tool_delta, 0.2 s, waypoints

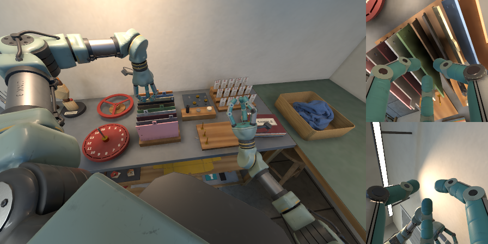R 220 351 416, -19 -73 66, -46 66 60, 26, tips 0 -21 147, 18 10 146, -18 10 146. L -169 428 532, 0 100 0, -15 0 99, 22, tips 0 19 146, 16 -10 147, -17 -9 147. Base. Head 28 48. Camera 624, 0 75 66, 100 0 0

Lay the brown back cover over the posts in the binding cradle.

R479521444499481489501t500500500i500500500m500500500 L500500500500500500501t500500500i500500500m500500500 B500500500 E500500
